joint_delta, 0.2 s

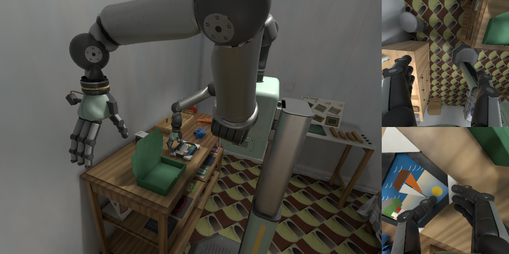R joints 74 44 -104 88 -63 -11 88, 518 -272 63, 2 1 -100, 70 71 2, 30, tips 0 -26 145, 23 21 144, 0 21 144, -23 25 146. L joints 8 139 1 117 -73 48 -149, 364 447 523, 0 0 -100, 0 -100 0, 126, tips 0 76 145, 23 -74 147, 0 -74 147, -23 -74 147. Torso joints 861. Base. Camera -7 762 798, 34 -84 -43, -92 -40 6

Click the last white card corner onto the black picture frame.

R489486493478505498495506t500500500i500507504m500506504r500500500 L493503504495501502500500 T499 B500500500
